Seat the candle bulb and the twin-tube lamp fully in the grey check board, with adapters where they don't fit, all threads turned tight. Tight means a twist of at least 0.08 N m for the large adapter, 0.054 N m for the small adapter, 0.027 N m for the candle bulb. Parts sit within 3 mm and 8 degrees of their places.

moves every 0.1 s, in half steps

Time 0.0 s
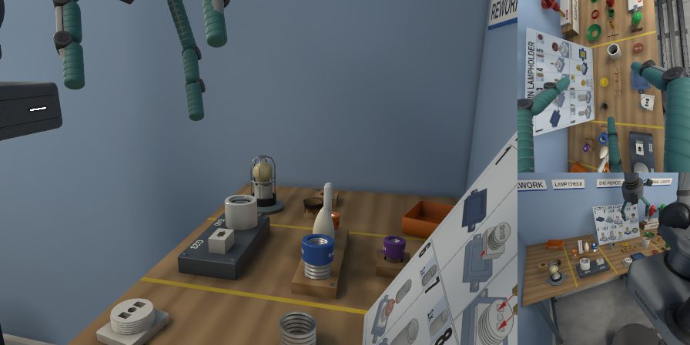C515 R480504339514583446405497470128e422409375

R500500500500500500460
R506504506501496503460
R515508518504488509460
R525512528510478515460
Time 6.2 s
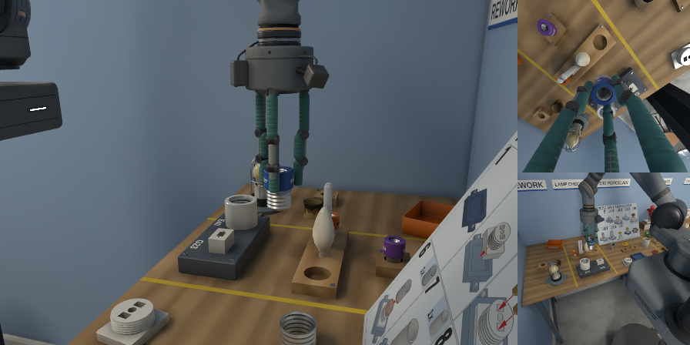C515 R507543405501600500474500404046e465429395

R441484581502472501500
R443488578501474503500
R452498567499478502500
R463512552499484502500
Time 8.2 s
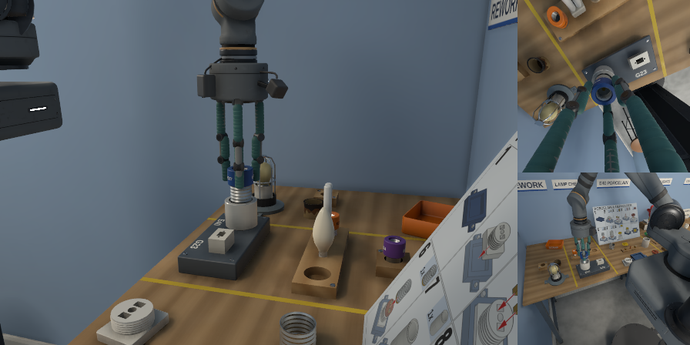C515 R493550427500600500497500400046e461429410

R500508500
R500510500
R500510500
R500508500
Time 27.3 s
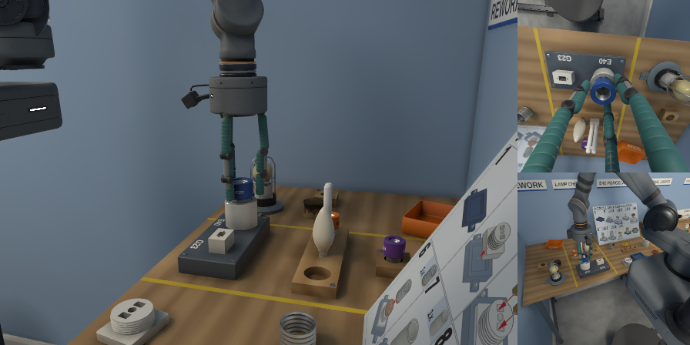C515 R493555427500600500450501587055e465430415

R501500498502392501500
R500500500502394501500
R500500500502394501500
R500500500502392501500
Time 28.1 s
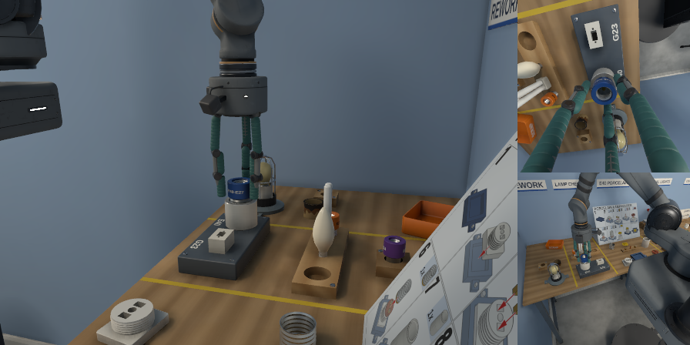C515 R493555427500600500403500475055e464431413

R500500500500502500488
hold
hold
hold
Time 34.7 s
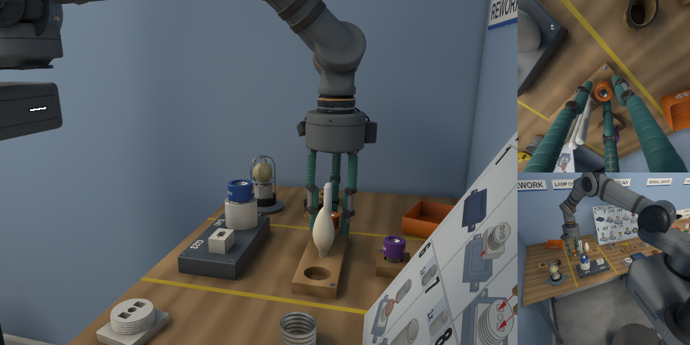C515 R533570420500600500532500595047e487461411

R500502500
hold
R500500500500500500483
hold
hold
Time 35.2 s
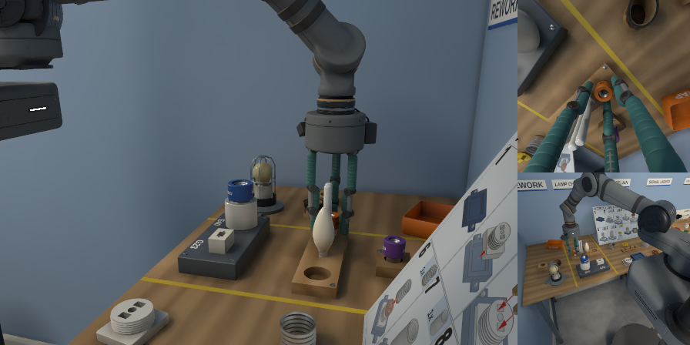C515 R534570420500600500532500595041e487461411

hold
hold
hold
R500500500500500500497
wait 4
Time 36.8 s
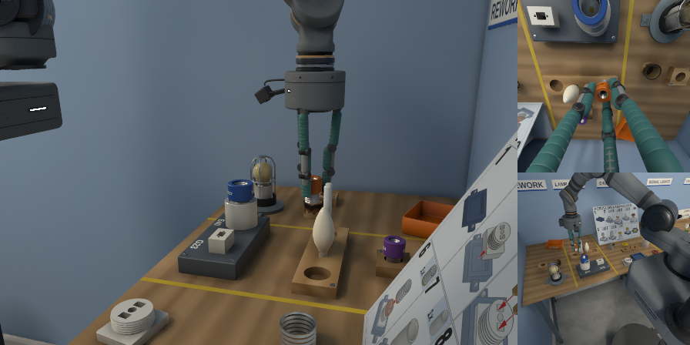C515 R524552422501600500447500585032e479444409

R459472506499400502500
R459474506501400503500
R460476505502400501500
R460476505502400501500
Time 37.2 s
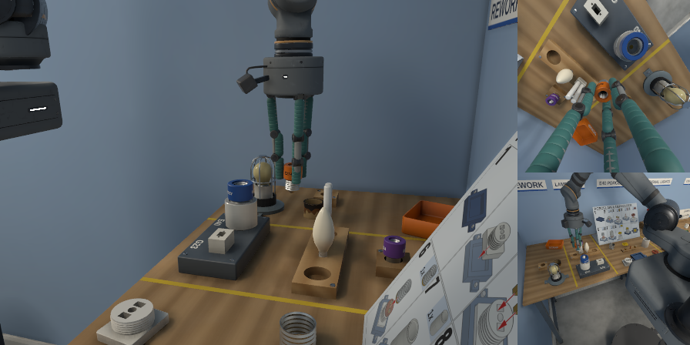C515 R515547423501600500403501525032e472436408

R459476506501402503500
R459476506501402503500
R457478507499400502500
R455478506500400500500
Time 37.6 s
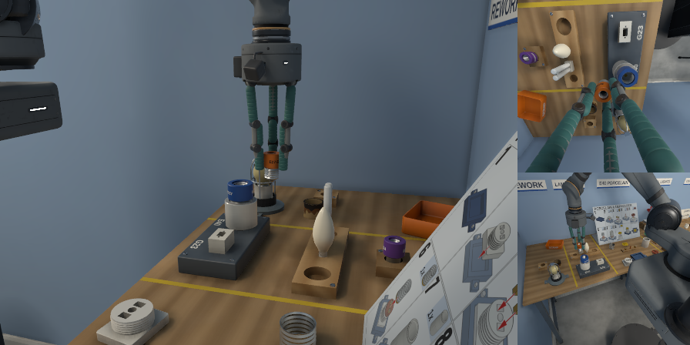C515 R506542425501600500413501452032e465430407

R454478508502402501500
R452480507501404503500
R452488507499410502500
R457498507499422502500
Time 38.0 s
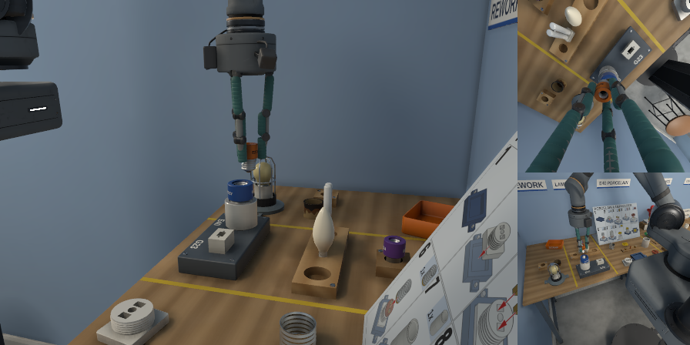C515 R496538426501600500464500407032e457425406

R469512505501446503500e489502496
R486520501502468501500
R497516498502486501500
R500506500
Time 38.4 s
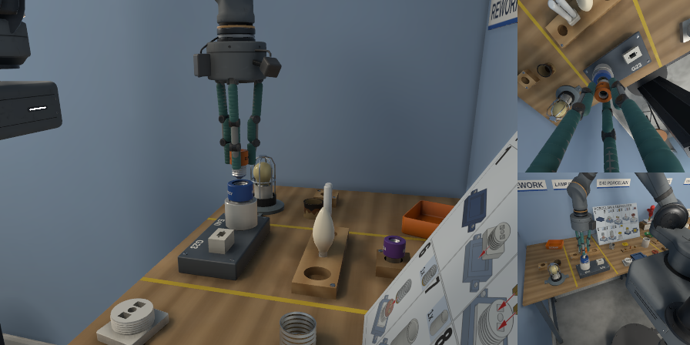C515 R493541426500600500485500401032e456426406

R501500503500500500500
hold
R500500500
R502502501
R502506501
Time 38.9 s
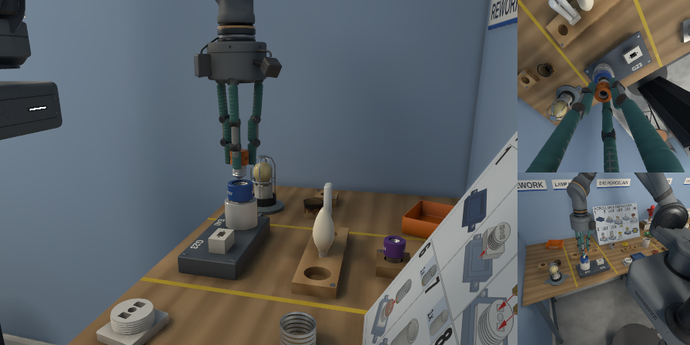C515 R493541427500600500485500401032e456426406

R500508500
R500510500
R500510500
R500510500
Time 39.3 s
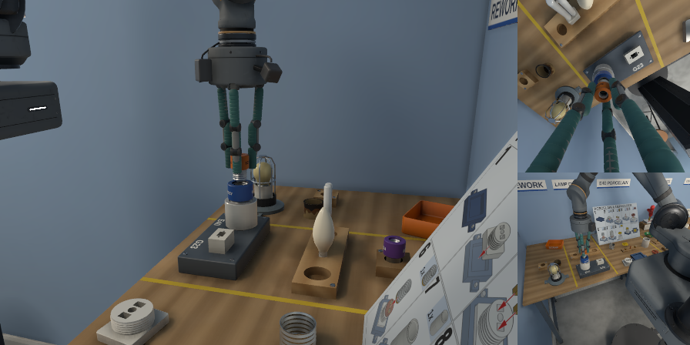C515 R493543427500600500485500401032e457427407

R500510500
R500510500
R501510498
R501510498
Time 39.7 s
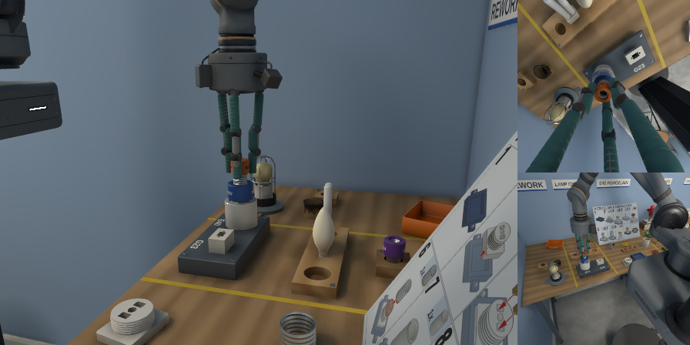C515 R493546427500600500485500401032e458428407

R500510500
R500500500
hold
hold
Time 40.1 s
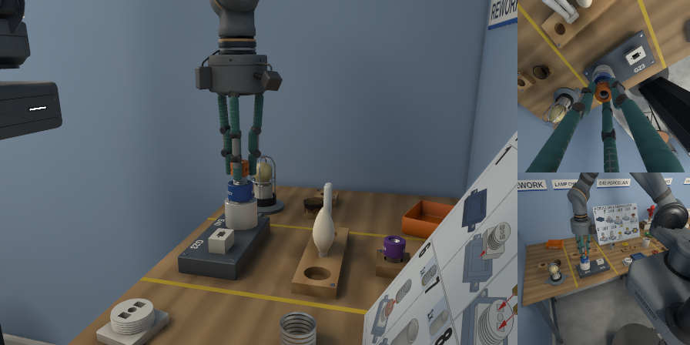C515 R493546427500600500485500401032e458428407

hold
hold
hold
R500500500500516500500
R500500500500536500500
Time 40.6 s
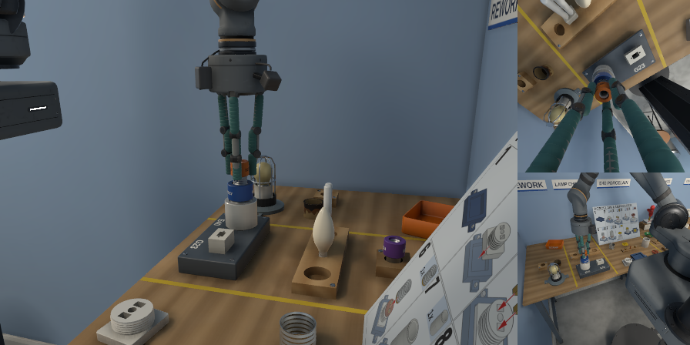C515 R493546427500600500481500402032e458428407

R500500500497566501500
R500502500497594501500
R500502500498606499500
R500502500498608499500
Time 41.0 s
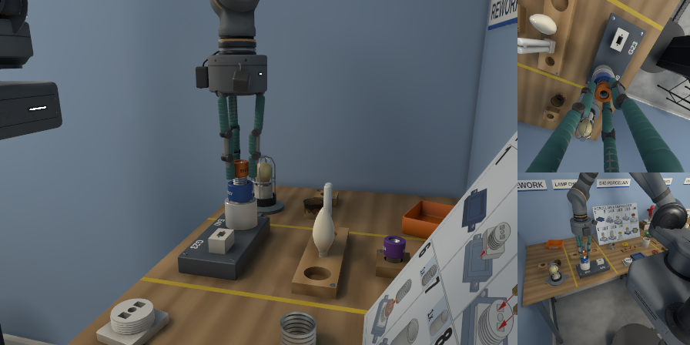C515 R493546427500600500434500425032e459428408

R500502500498608499500
R501502498498608499500
R501500498500608500500
R501500498499608502500
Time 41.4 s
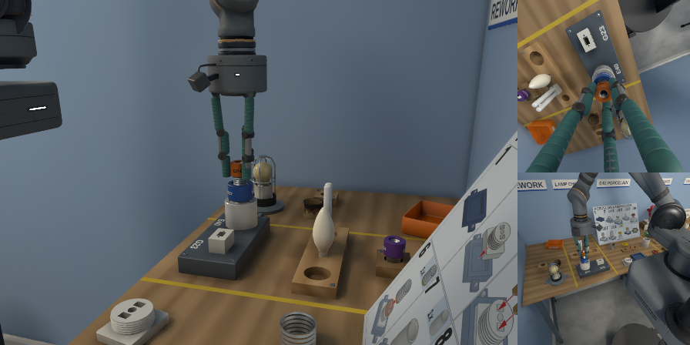C515 R493546427500600500400500508032e459427408

R500500500497610501500
R500500500498610499500
R501500498498608499500
R501500498498608499500
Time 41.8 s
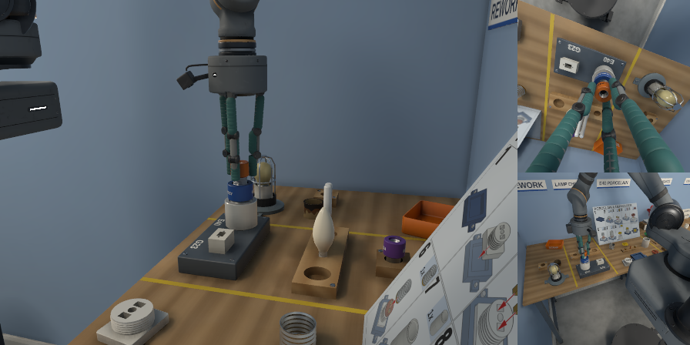C515 R493546427500600500438500578032e460427409

R501500498498608499500
R501500498498608499500
R501500498497608501500
R501500498497608501500
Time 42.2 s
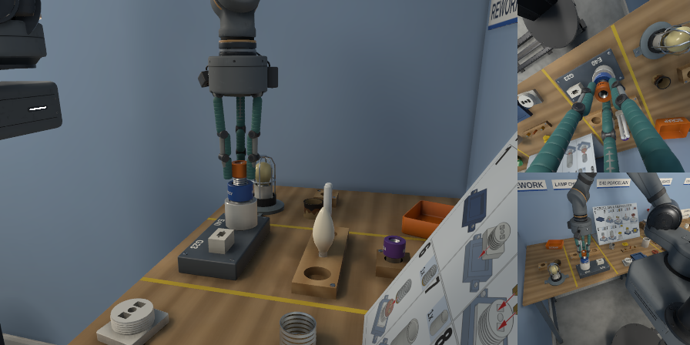C515 R493547427500600500515500599032e460426410

R501500498498608499500
R500500500498608499500
R500500500498608499500
R500500500497608501500
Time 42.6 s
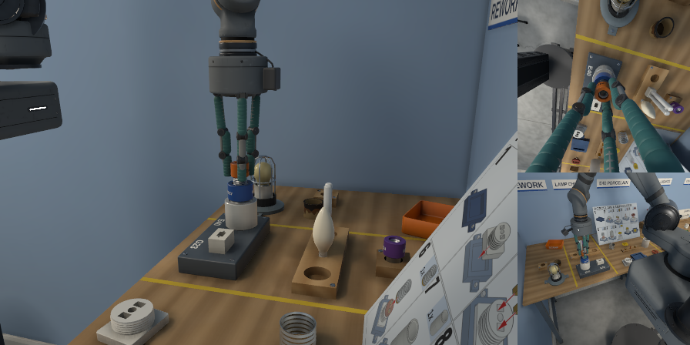C515 R493547427500600501583500556032e461426411

R501500498497608501500
R500500500496610500500
R500500500497610498500
R500500500498608499500
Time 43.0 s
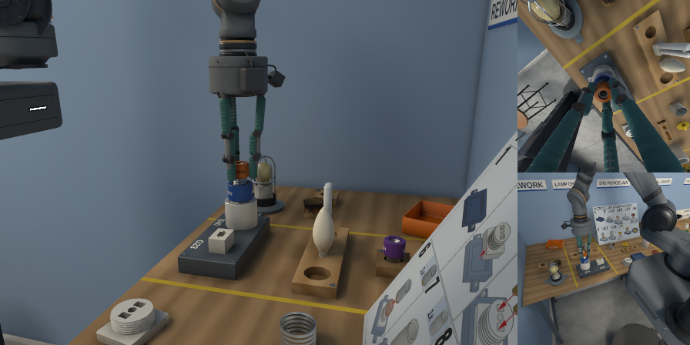C515 R493547427500600500597500477032e461425413

R500500500498606499500
R500500500497600501500
R500500500497564501500
hold
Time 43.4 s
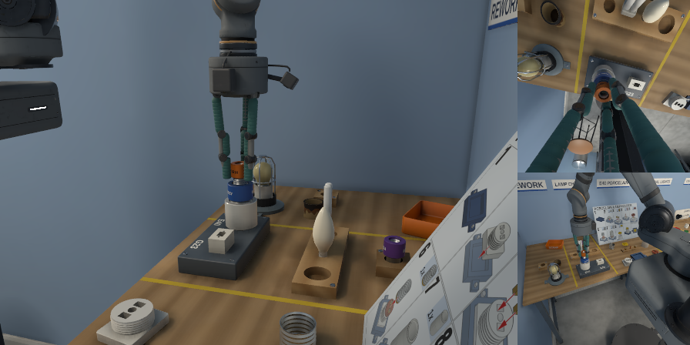C515 R493547427500600500562500421032e462425414

hold
hold
R500500500500500500509
hold
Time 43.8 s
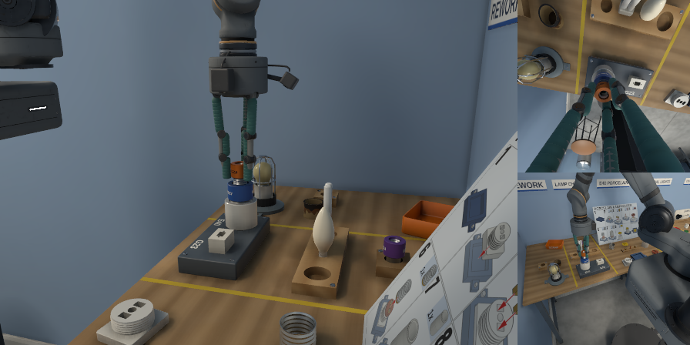C515 R493547427500600500561500421033e462425414

hold
hold
hold
hold
R500500500500476500500
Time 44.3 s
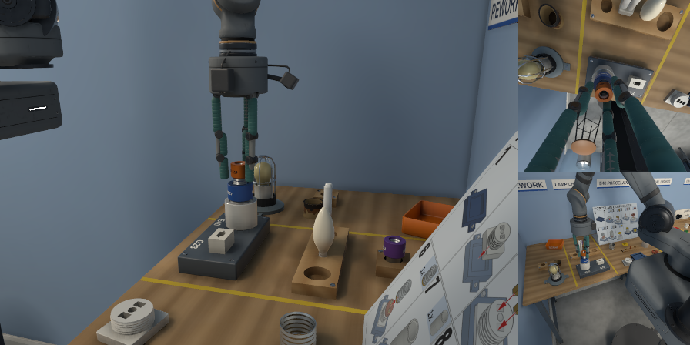C515 R493547427500600500561500421041e462425414

R500500500500432500500
R500500500502402501500
R500500500502394501500
R501500498503392499500e496506484
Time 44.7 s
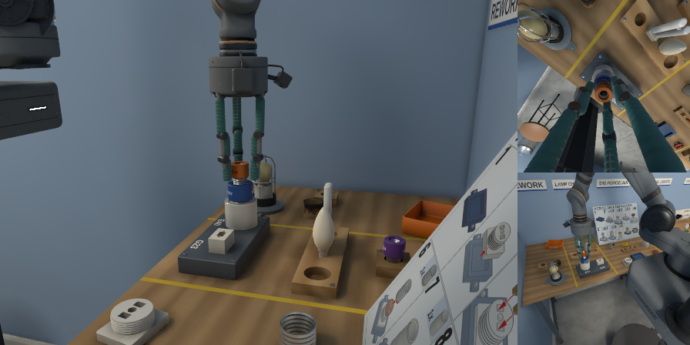C515 R493547427500600499596500473041e461425414

R500500500503392499500
R498500499502392501500
R500500500502392501500
R500500500502392501500
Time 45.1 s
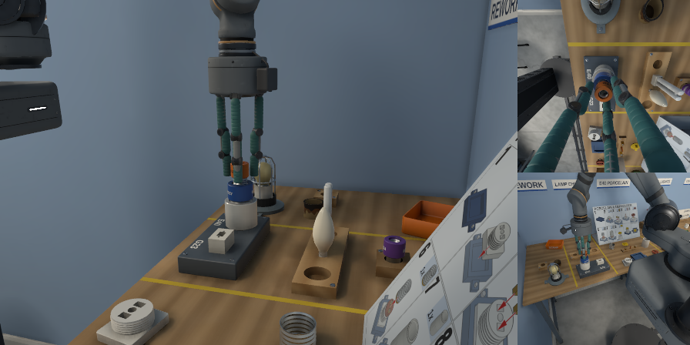C515 R493547427500600500586500552041e461426411

R500500500502392501500
R500500500502392501500
R500500500502392501500
R500500500502392501500
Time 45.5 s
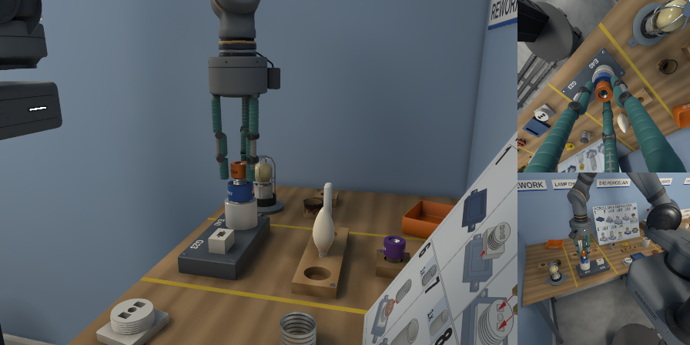C515 R493547427500600500520500598041e460427410

R500500500502392501500
R500500500502392501500
R500500500500392500500
R500500500500392500500
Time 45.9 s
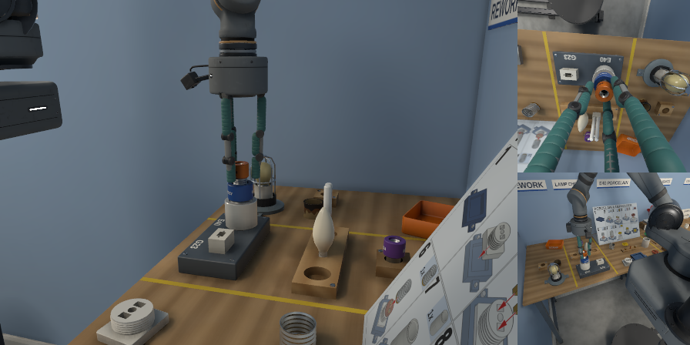C515 R493547427500600500442500582041e460427410

R500500500502392501500
R500500500502392501500
R500500500502392501500
R500500500502392501500
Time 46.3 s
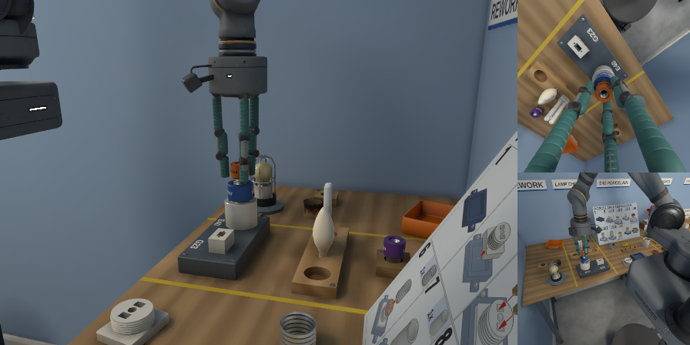C515 R493547427500600500401500514041e460428409

R500500500502392501500
R500500500500416500500
R500500500500460500500
R500500500500490500500
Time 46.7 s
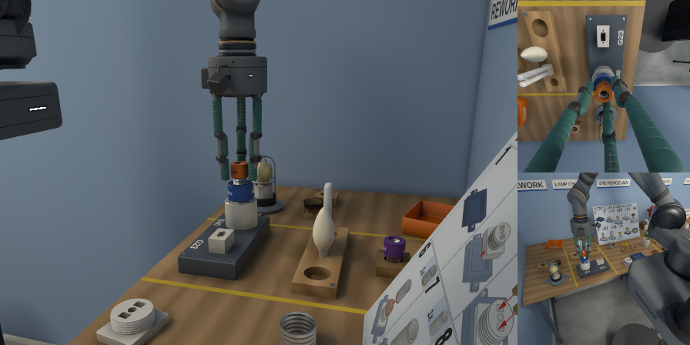C515 R493547427500600500410500457041e459428408

hold
R500500500500500500489
hold
hold
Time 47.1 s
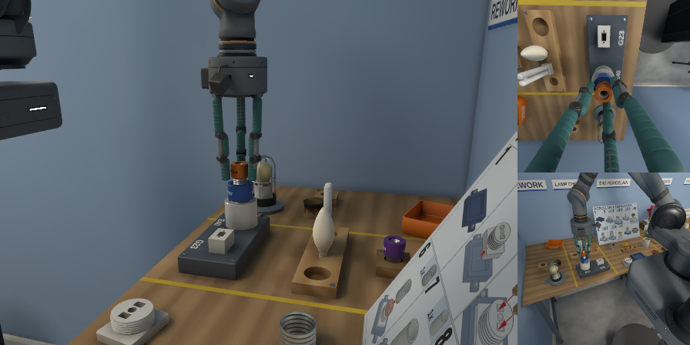C515 R493547427500600500410500456036e459428408

hold
hold
hold
R500500500500526500500
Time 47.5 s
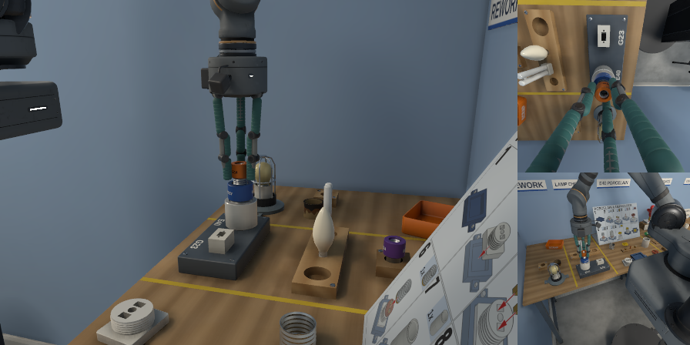C515 R493547427500600500409500458032e459428408

R500500500500570500500
R501500498498600499500
R501500498498610499500
R501500498498610499497
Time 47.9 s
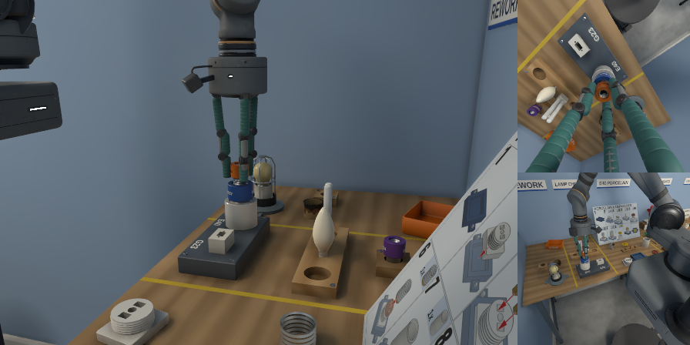C515 R493547427500600500402500520032e460428409

R500500500500610500500
R501500498500610500500
R500500500498610499500
R500500500498612499500
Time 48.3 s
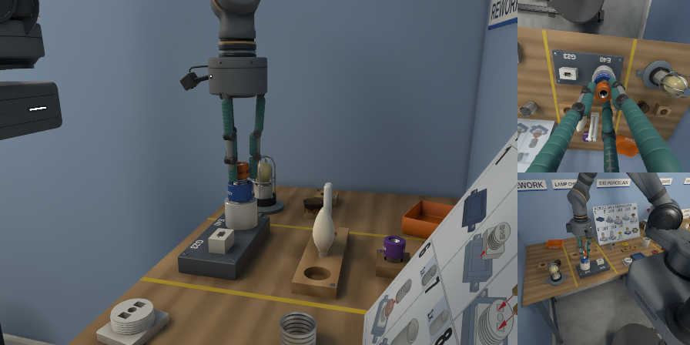C515 R493547427500600500449500586032e460427410

R501500498498612499500
R501500498498610499500
R500500500498610499500
R500500500498610499500
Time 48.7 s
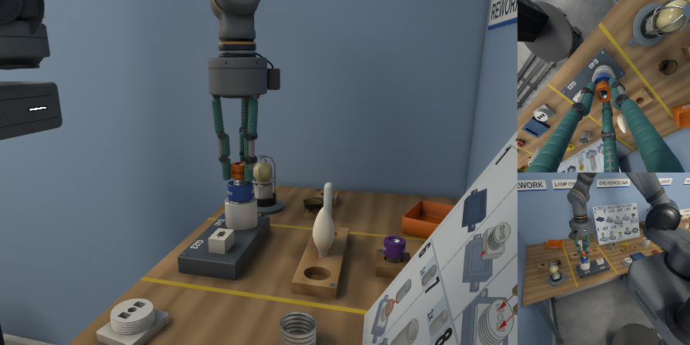C515 R493547427500600500530500595032e461426411

R501500498498610499500
R500500500498610499500e500502500
R500500500498610499500
R501500498498610499500
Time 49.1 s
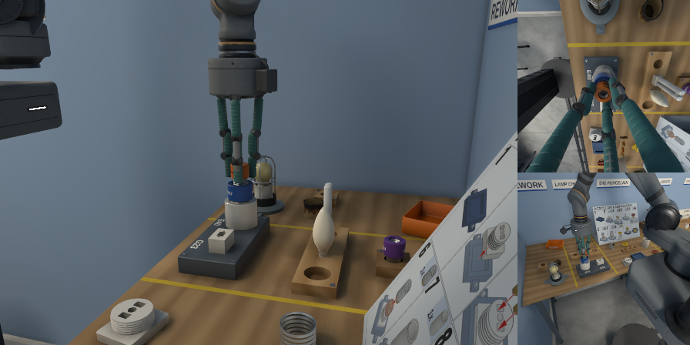C515 R493547427500600500595500532032e461426411

R500500500498610499500
R500500500498610499500
R500500500498610499500
R500500500497612501500
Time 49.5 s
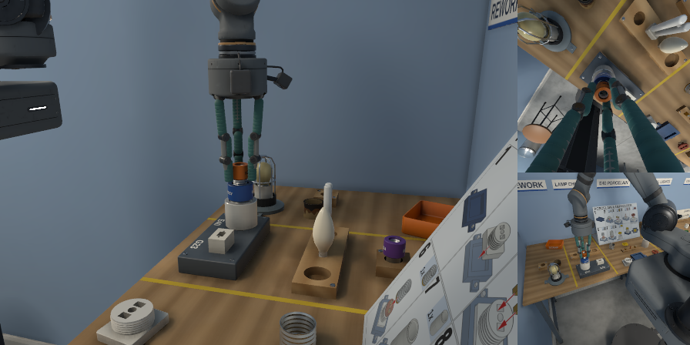C515 R493547427500600500587500451032e461425413

R500500500497612501500
R500500500498586499500
R500500500498540499500
hold
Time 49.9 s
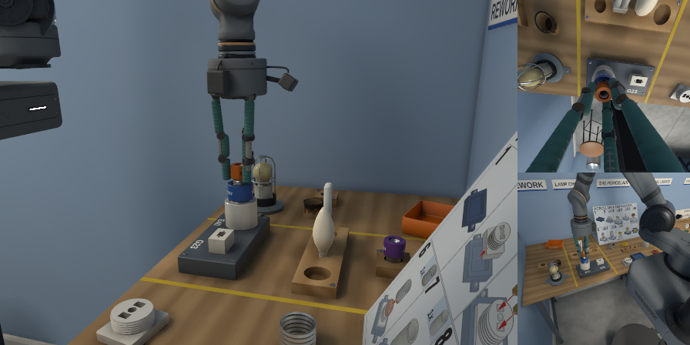C515 R493548427501600500553500415032e462425414

R501500498499500502500
hold
R500500500500500500500
hold
hold
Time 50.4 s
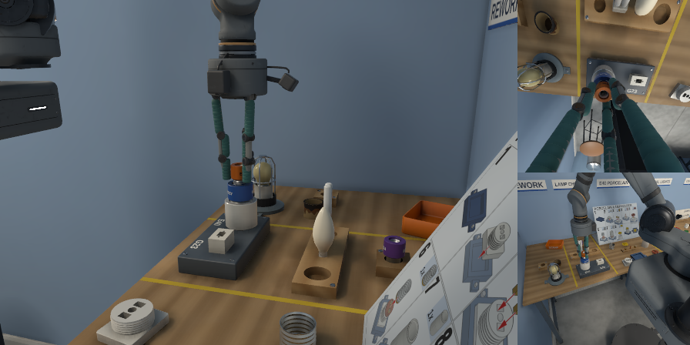C515 R493548427500600500553500415032e462425414

R500500500500500500509
hold
hold
hold
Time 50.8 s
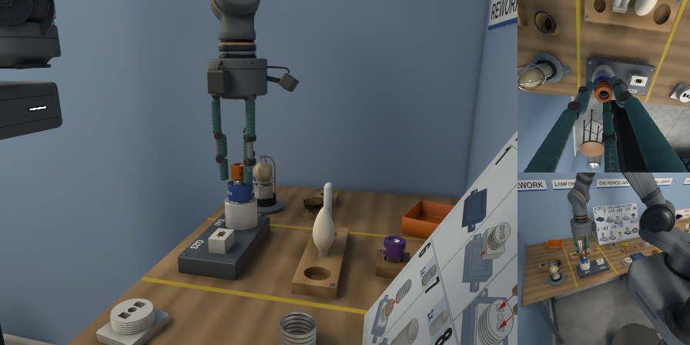C515 R493548427500600500553500415041e462425414

hold
hold
R500500500500474500500
R500500500500430500500
R501500498502400501500
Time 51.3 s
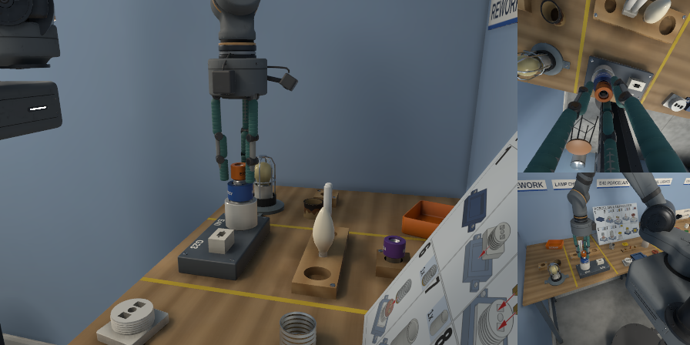C515 R493548427500600500572500431041e462425414

R500500500502390501500
R500500500502390501500
R500500500502390501500
R500500500502390501500
